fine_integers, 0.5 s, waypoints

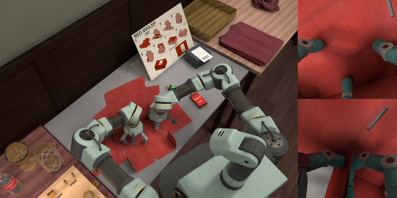R 519 -71 21, 22 1 -97, 0 100 1, 0, tips 0 -10 132, 5 5 131, -6 5 132. L 495 71 17, 1 -1 -100, 0 100 -1, 80, tips 0 49 146, 42 -23 145, -40 -24 146. Base. Camera -65 337 1185, 50 -32 -81, -54 -84 0
51907,-7098,2069,22,29159,126,30,0,-1006,13201,463,474,13138,-614,476,13168,49501,7093,1656,30,31354,-129,8016,0,4947,14592,4212,-2315,14538,-4030,-2362,14588,0,0,0

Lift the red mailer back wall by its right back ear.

51955,-7104,1875,38,29182,106,974,0,-1431,13186,1065,669,13119,-1231,666,13160,49428,7301,541,40,31380,-34,8853,0,5197,14632,4512,-2614,14638,-4446,-2563,14689,-2,-19,0
